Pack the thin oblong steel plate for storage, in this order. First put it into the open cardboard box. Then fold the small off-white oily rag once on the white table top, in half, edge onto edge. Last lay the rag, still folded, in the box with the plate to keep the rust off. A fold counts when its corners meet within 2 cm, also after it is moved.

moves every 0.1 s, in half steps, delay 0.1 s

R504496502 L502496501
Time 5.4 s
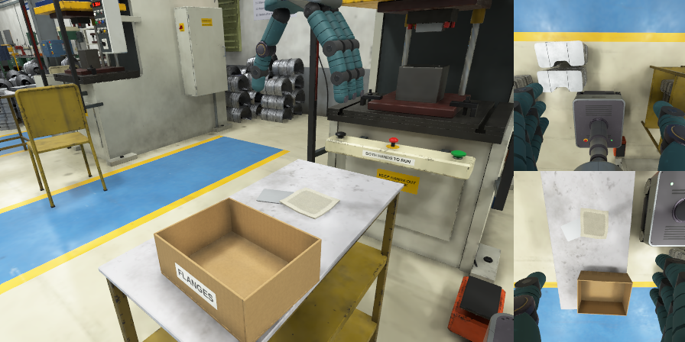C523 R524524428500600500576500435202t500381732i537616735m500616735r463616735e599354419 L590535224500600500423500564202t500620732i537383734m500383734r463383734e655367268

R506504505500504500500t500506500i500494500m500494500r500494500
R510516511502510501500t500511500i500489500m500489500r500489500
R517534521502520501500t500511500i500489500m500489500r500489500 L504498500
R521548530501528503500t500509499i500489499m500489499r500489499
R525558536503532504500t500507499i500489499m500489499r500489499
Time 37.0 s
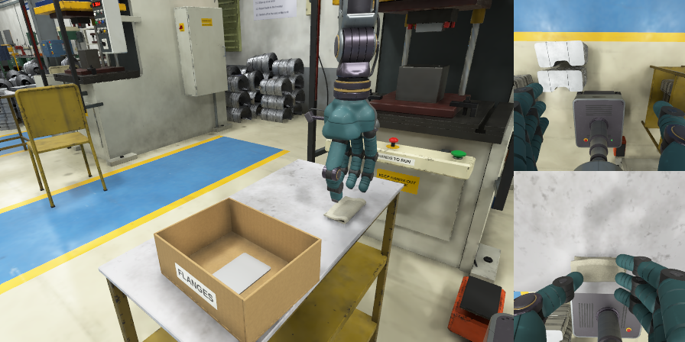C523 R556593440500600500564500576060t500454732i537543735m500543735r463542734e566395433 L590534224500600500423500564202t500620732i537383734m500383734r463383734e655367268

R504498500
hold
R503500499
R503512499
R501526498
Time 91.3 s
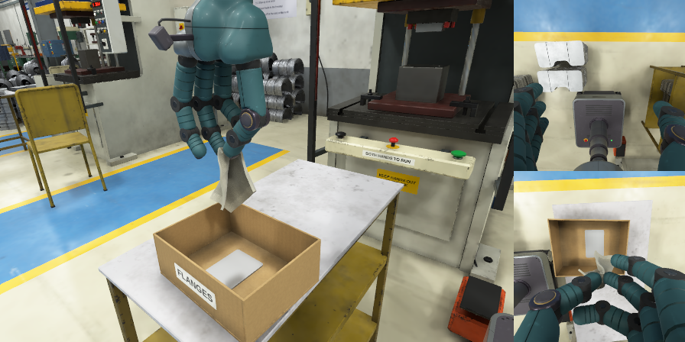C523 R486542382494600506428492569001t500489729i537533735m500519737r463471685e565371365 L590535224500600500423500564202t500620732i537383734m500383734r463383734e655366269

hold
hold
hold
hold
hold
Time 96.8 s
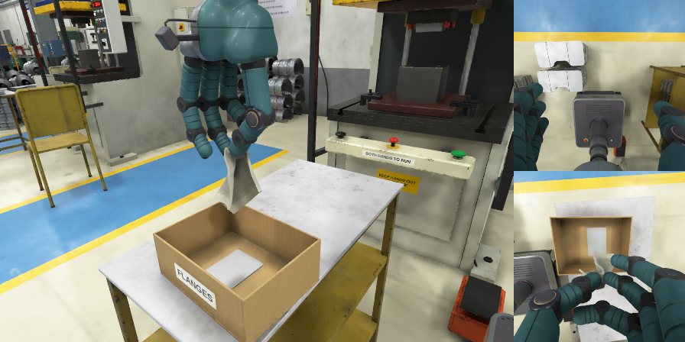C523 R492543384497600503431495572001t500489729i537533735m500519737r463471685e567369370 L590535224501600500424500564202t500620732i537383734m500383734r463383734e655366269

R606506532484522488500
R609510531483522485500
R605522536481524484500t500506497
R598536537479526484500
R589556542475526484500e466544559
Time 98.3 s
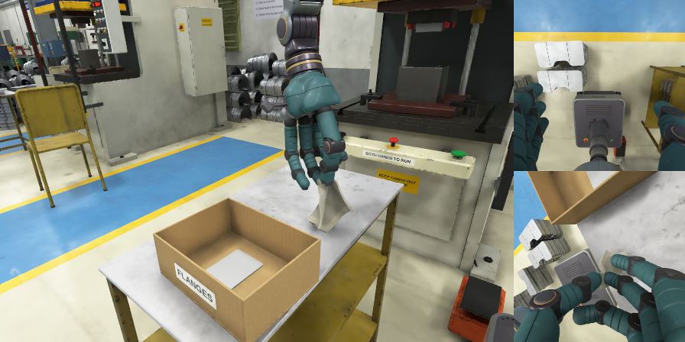C523 R537576419514591461470542586001t500490729i537533735m500519737r463471685e554396413 L590535224500600500424500564202t500620732i537383734m500383734r463383734e655367269

R504530562
R504528553
R504520539
R502508523
R503500508
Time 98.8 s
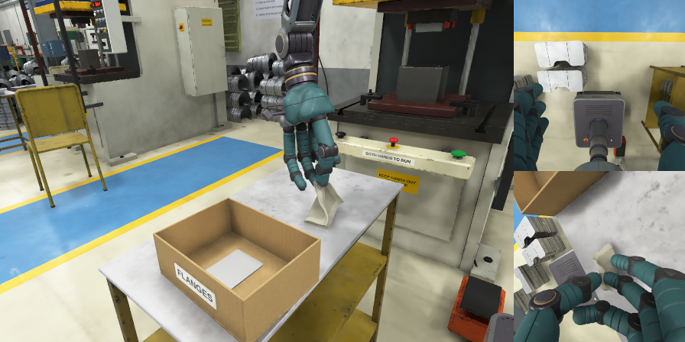C523 R538584434515591461469542585001t500490729i537533735m500519737r463471685e553407421 L590535224500600500423500564202t500620732i537383734m500383734r463383734e655367268

hold
hold
hold
hold
hold
R504498500503494504500
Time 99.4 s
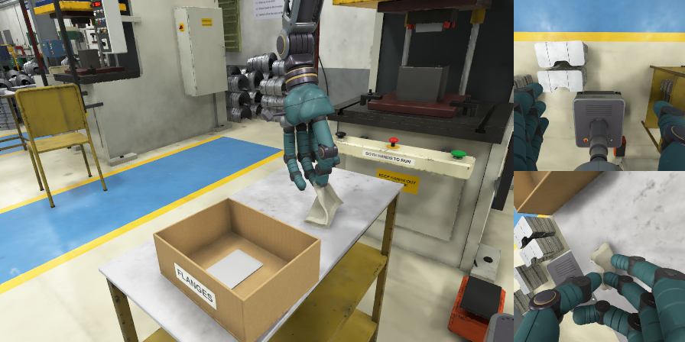C523 R538584435514591462469541586001t500490729i537533735m500519737r463471685e553406421 L590535224500600500423500564202t500620732i537383734m500383734r463383734e655367268

R506500501506488505500
R510502502509480509500
R513502501511472510500
R513504501513468510500
R511504501515468511500
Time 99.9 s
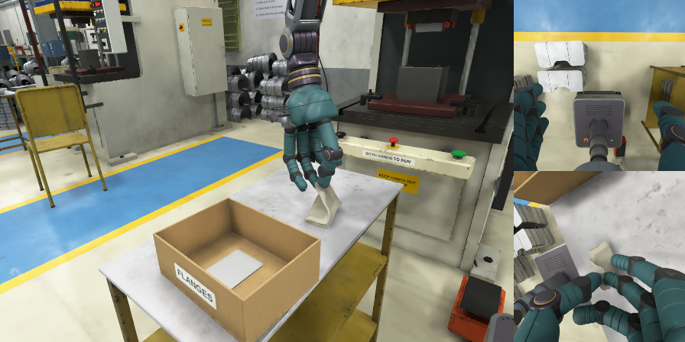C523 R539585435514594469455534583001t500490729i537533735m500519737r463471685e553403419 L590535224501600500423500564202t500620732i537383734m500383734r463383734e655367268

R514504504515468511500
R514504504515468511500
R514504504515468511500
R513506501515468511500
R514506502513468510500
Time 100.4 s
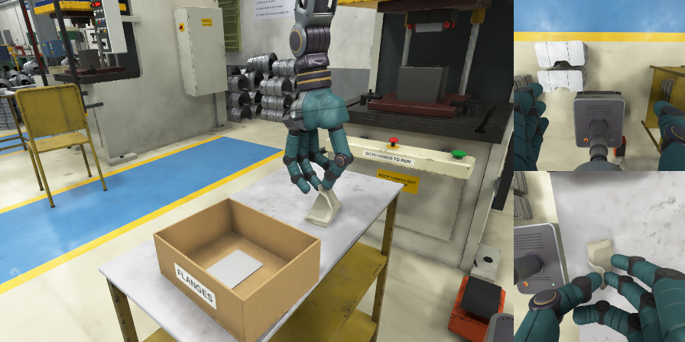C523 R542588437510598485429518569001t500490729i537533735m500519737r463471685e555397416 L590535224501600500423500564202t500620732i537383734m500383734r463383734e655367269

R514506502513468510500
R516508503511468514500
R518508504508468515500
R517506506504470515500
R515504505501474516500
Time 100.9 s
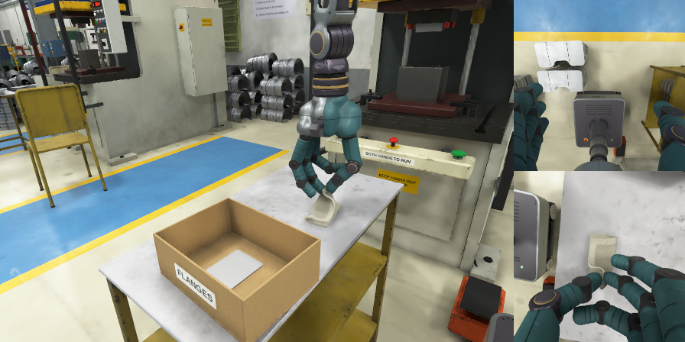C523 R545591438500600499409500542001t500491729i537533735m500520737r463471685e562394427 L590535224501600500423500564202t500620732i537383734m500383734r463383734e655367268

R515506505499476515500
R513506506499476515500
R513506506499474515500
R515508505499472517500
R517510506500470520500
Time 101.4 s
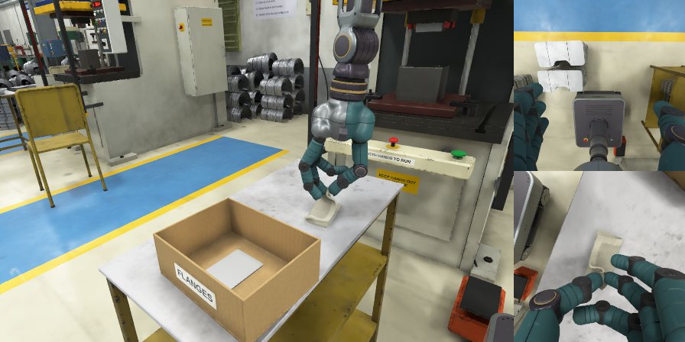C523 R548593439489599500403489521000t500491729i537533735m500520737r463471685e572396443 L590535224501600500423500564202t500620732i537383734m500383734r463383734e655367268

R516510508499468522500
R517510506499468522500
R517510506500470520500
R515510505500472518500
R513508506499478515500
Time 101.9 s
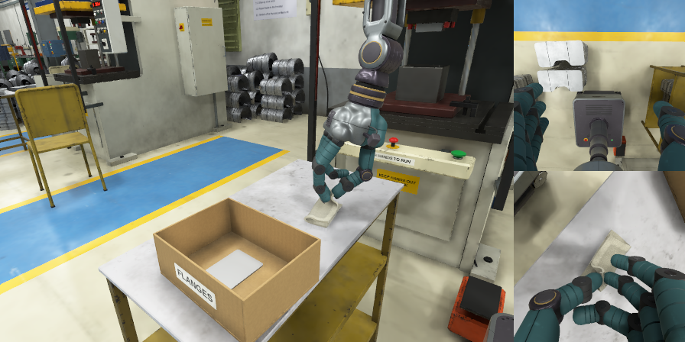C523 R551597440473596497404473492000t500491728i537533735m500520737r463471685e590404464 L590535224501600500423500564202t500620732i537383734m500383734r463383734e655367268

R512504503498486510500
R507500503499494506500
hold
hold
hold
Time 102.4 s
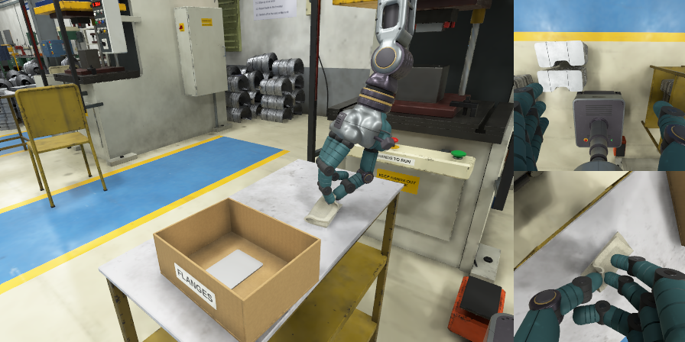C523 R552598441466594494408466481000t500491728i537533735m500520737r463471685e599409472 L590535224500600500423500564202t500620732i537383734m500383734r463383734e655367268

R496490494499504497500
R489482486499508493500
R482474478501512489500
R476470476501514487500
R473466474502514486500
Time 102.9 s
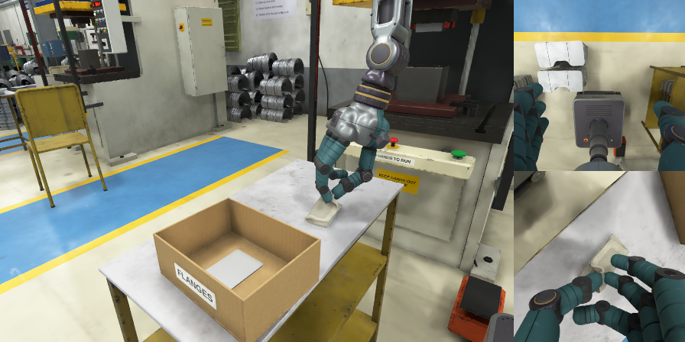C523 R549595438470595495405470487000t500491728i537533735m500520737r463471685e590403463 L590535224500600500423500564202t500620732i537383734m500383734r463383734e655367268

R474466475502514486500
R479470479503512488500
R484478486502510490500
R493486492
hold
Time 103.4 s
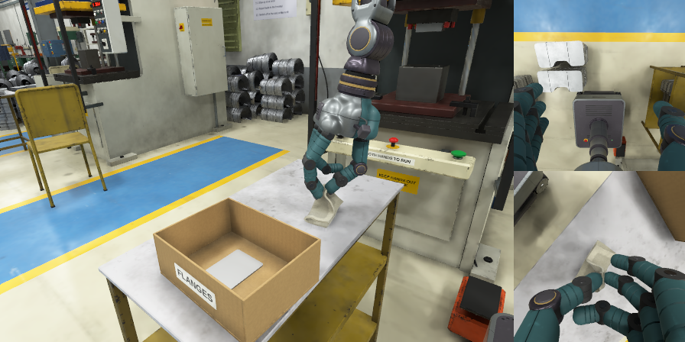C523 R543589433480598499402480497000t500491728i537533735m500520737r463471685e577393447 L590535224500600500423500564202t500620732i537383734m500383734r463383734e655367269

hold
hold
hold
hold
R510496493500496500500
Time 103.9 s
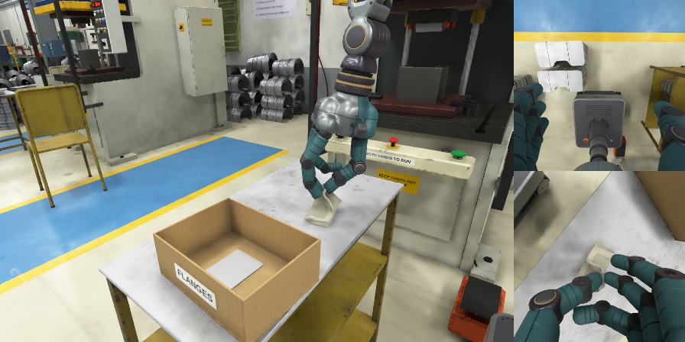C523 R543588433480598499402480497000t500491728i537533735m500520737r463471685e577393446 L590535224500600500423500564202t500620732i537383734m500383734r463383734e655367268

R517494488500490500500
R524492482502486501500
R525492479500484500500
R523494480500486500500
R518494486500490500500
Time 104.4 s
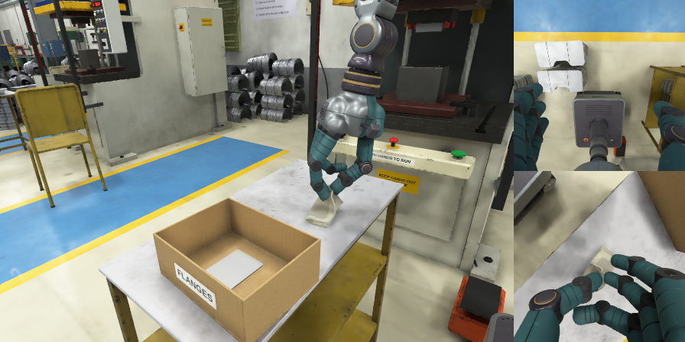C523 R547588429480598498403480488000t500491728i537533735m500520737r463471685e577393446 L590535224500600500423500564202t500620732i537383734m500383734r463383734e655367269

R512496493
hold
R502496501498500499500
R502496501
hold
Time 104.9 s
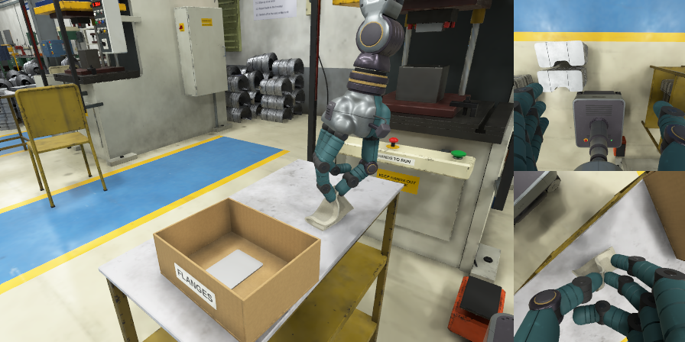C523 R549587427481598497403480484000t500491728i537533735m500520737r463471685e578392446 L590535224500600500423500564202t500620732i537383734m500383734r463383734e655367268

hold
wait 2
R509506504501504503500
R517516510499510506500
R526526515498516508500
R530530516498520508500
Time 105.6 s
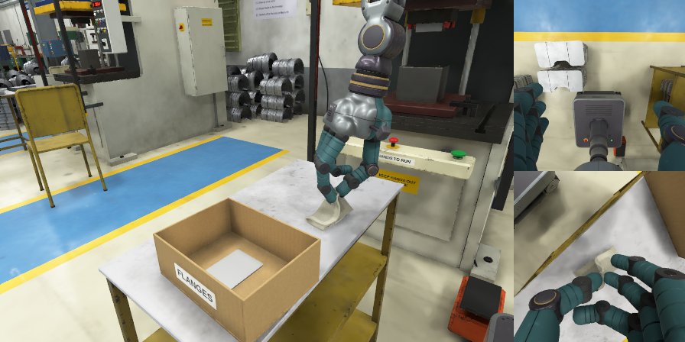C523 R551590429479598498403478489000t500491728i537533735m500520737r463471685e580397452 L590535224500600500424500564202t500620732i537383734m500383734r463383734e655367268

R530532516500520509500
R528532515499520511500
R526528515498516508500
R522520510499512506500
R513508506500508504500
